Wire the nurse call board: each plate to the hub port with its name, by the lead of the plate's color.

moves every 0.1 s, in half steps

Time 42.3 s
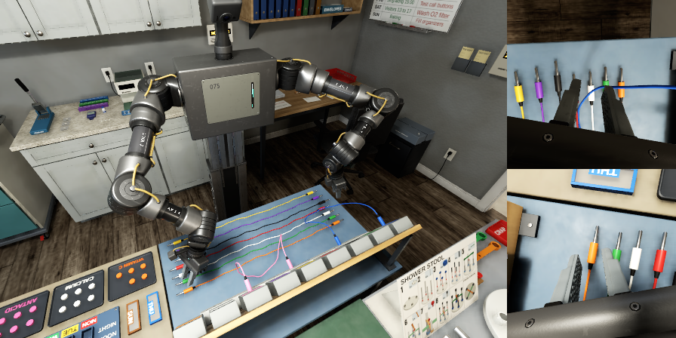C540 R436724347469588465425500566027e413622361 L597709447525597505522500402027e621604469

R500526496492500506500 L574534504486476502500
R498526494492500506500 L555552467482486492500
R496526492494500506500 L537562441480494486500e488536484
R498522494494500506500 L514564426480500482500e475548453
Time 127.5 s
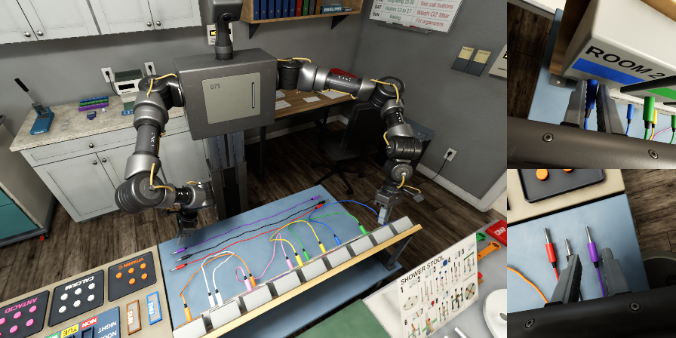C540 R418720389461590483459500591027e420620360 L621691391495595469418478447013e622595467

hold
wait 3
L496496504
L494494508
R498498500 L492492514
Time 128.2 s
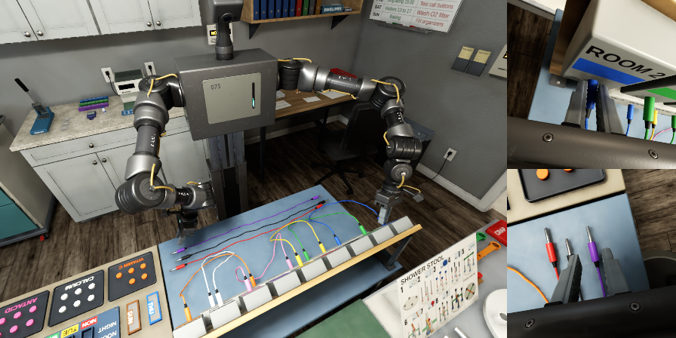C540 R418720388461590483459499591027e420620360 L621691391495595468418478447013e623595468

L488488520
L487486526
L483482530
L485482530
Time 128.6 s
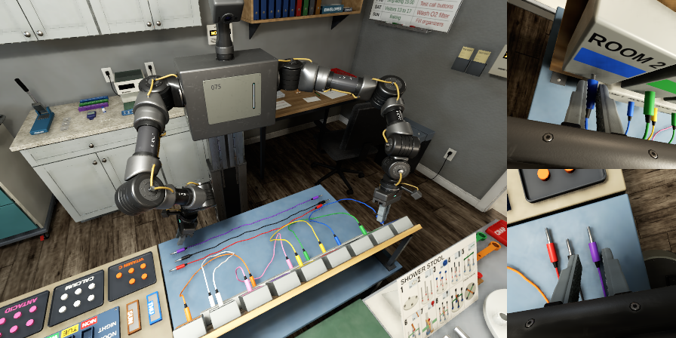C540 R418720388461590483459499591027e420620360 L620690394496595468418478447013e624595471

R498500504 L487484528500502502500
hold
R500500502 L498498504
L500502496
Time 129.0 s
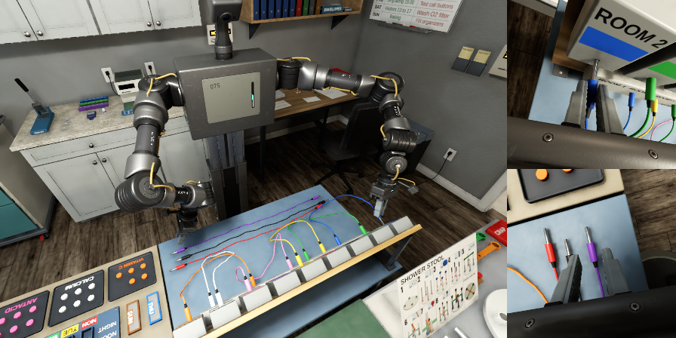C540 R418720389461590483459500591027e421620360 L618688397495594468418478448013e624594474

hold
hold
hold
L498496504
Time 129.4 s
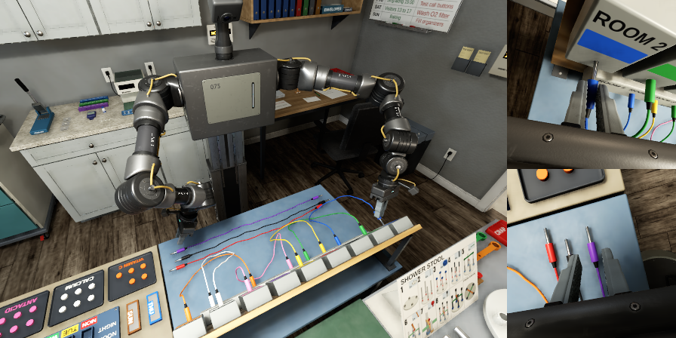C540 R418720389461590483459500591027e421620360 L618688397495595468418478448013e624594474

L496494508
L494494510
L496496510
L498498504
